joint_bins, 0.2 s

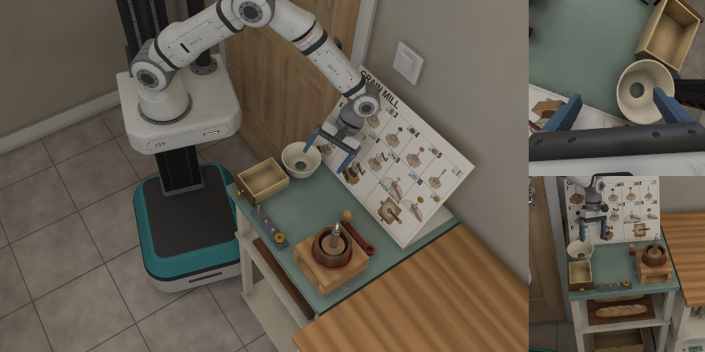R joints -57 42 93 -16 66 -73, 385 394 84, 2 -43 -90, -65 -69 31, 102. Torso joints 545. Base. Camera 1183 -17 1224, -56 17 -81, 28 96 0

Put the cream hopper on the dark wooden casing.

128 129 129 128 127 129 143 128 128 128 128
